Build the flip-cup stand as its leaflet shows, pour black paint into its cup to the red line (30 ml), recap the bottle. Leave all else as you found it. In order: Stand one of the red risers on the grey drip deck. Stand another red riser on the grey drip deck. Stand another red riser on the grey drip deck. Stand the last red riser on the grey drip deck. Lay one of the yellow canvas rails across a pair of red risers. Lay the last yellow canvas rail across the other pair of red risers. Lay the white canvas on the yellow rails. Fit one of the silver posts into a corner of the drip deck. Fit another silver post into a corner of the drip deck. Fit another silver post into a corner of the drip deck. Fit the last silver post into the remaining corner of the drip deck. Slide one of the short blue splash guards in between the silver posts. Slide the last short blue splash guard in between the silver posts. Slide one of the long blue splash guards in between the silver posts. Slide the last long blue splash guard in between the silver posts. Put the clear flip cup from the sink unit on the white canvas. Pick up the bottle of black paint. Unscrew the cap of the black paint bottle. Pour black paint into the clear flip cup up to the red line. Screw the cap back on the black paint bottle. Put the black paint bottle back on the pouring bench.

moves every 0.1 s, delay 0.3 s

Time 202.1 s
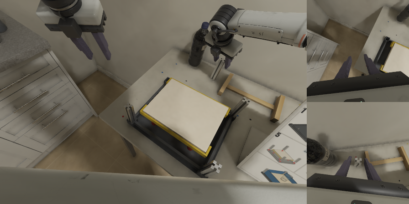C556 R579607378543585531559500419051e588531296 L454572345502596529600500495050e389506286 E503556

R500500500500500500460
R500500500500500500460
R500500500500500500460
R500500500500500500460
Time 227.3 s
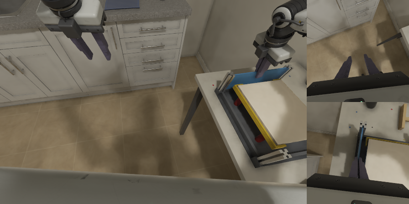C556 R612607358529595506517501401003e610531282 L454572345502596529600500495050e388507286 E503556

hold
hold
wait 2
R500498500
R500489500
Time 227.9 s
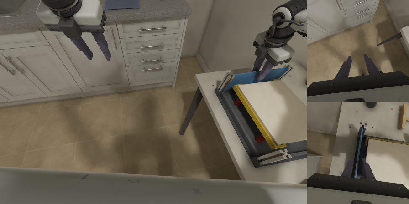C556 R612607358529595506517501401030e610531282 L454572345502596529600500495050e388507286 E503556

R500478500
R500464500
R500452500
R500444500
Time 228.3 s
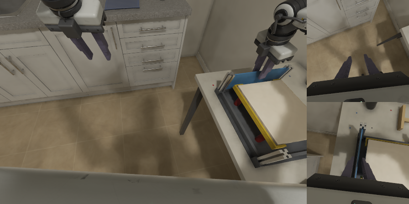C556 R612604358529595506517501401030e610530282 L454572345502596529600500495050e388507286 E503556

R500439500
R500438500
R500440500
R500447500
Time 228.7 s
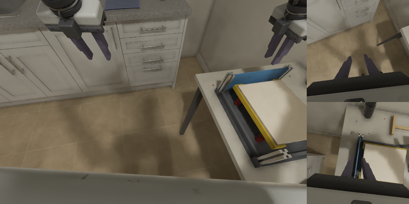C556 R613582358529595506517501401030e610523281 L454572345502596529600500495050e388507286 E503556

R500456500
R500470500
R500483500
R500493500
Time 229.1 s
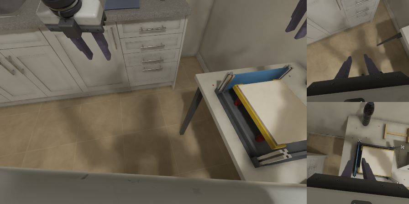C556 R612557358529596506517501401030e606512282 L454572345502596529600500495050e389507286 E503556

R500498500
hold
hold
B496500496
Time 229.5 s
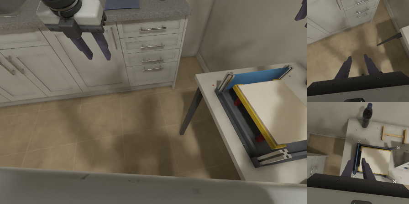C556 R612550358529596506517501401030e603508283 L454572345502596529600500495050e388507286 E503556

B485500483
B470501467
R503498496 L502498497 B457502452
B448503442
R501499498 L501499499 B444503439
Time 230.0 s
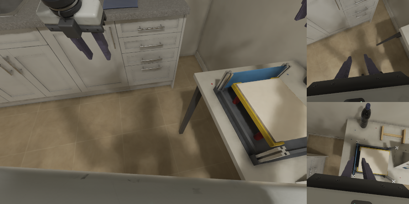C556 R612551358529595505517500401030e603508282 L454573345502596529600500495050e389506285 E503556

B446503441
R499500500500501500500 B454502449
B466501462
B481501478
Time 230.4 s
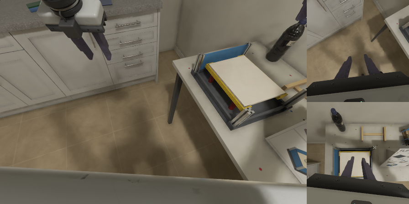C556 R613551358529595506517501401030e603508283 L454572345502596529600500495050e389506286 E503556

R498501503 L498502502 B497501491
R498501504 B510500490
B520499478
R502502501 B529499463
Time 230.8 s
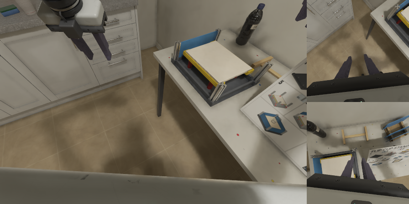C556 R613550358529596506516501401030e603508283 L454572345501595530600500495050e389507287 E503556

R503501499 L502500501 B538498451
L501501502 B545497441
R501501501 B550497434
L502500500 B554497429
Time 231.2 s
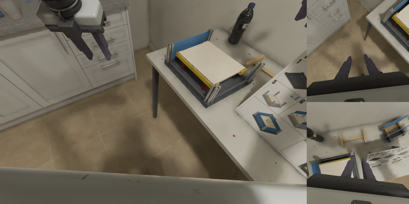C556 R613550358529595506516501401030e603508283 L454572345502595530600500495050e389507286 E503556

R501501499 B557496426
B557496426
L501500501 B555496429
B551497434
